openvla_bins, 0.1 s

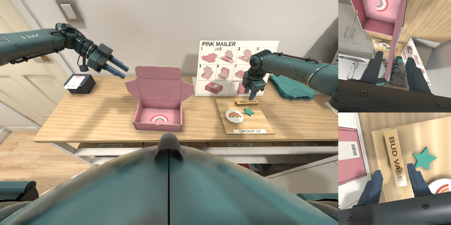R 429 -97 660, 28 56 78, 7 80 -60, 44. L -193 -173 525, 76 43 49, 7 -79 60, 40. Base. Head 0 53. Camera 1372, 0 -61 -80

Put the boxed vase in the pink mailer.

136 132 134 128 128 128 101 128 128 128 128 128 128 94 128 128 128 128 128
